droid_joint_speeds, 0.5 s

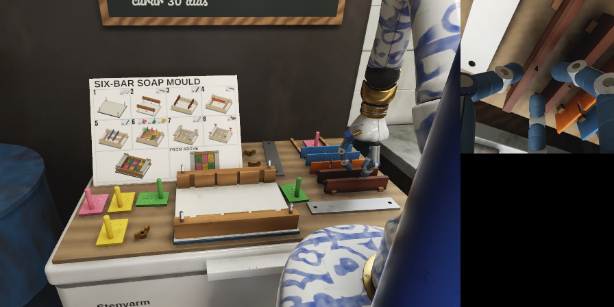R joints 2 31 -19 113 15 38 -31, 466 -130 934, 0 0 -100, 100 1 0, 34, tips 0 -25 147, 22 12 146, -22 12 147. Torso joints 585. Base. Camera -184 301 1336, 88 -11 -46, -12 -99 1

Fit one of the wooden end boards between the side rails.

[0.05, 0.13, 0.07, 0.01, 0.06, -0.15, -0.04, 0.85, 0.000, 0.016, 0.000, -0.015, -0.009, 0.000, 0.014, -0.008, 0.001, 0.000, 0.000, 0.000, 0.000]
